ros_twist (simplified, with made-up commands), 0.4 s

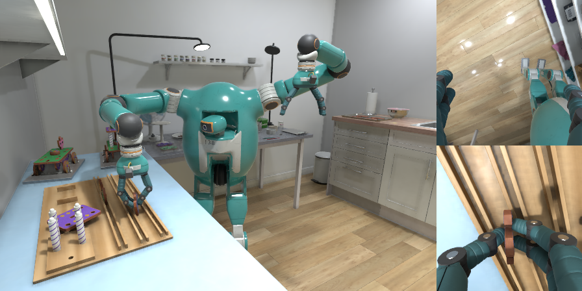R 572 -251 55, 0 0 -100, 26 -96 0, 4, tips 0 -11 145, 12 9 147, -12 9 147. L 316 314 299, 0 0 -100, 0 -100 0, 126, tips 0 75 145, 12 -74 147, -12 -74 147. Base. Camera 1284 19 414, -97 -2 -25, -2 100 0

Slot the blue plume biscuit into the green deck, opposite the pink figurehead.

right_twist: {linear: {x: -0.047, y: -0.073, z: 0.092}, angular: {x: 0.00, y: 0.00, z: 0.00}}
right_gripper: {position: 0.000}
right_thumb: {thumb_x: 0.000, thumb_y: 0.000, thumb_z: 0.000}
right_index: {index_x: 0.000, index_y: 0.000, index_z: 0.000}
right_middle: {middle_x: 0.000, middle_y: 0.000, middle_z: 0.000}
left_twist: {linear: {x: 0.000, y: 0.000, z: 0.000}, angular: {x: 0.00, y: 0.00, z: 0.00}}
left_gripper: {position: 0.126}
left_thumb: {thumb_x: 0.000, thumb_y: 0.000, thumb_z: 0.000}
left_index: {index_x: 0.000, index_y: 0.000, index_z: 0.000}
left_middle: {middle_x: 0.000, middle_y: 0.000, middle_z: 0.000}
cmd_vel: {linear: {x: 0.000, y: 0.000}, angular: {z: 0.000}}
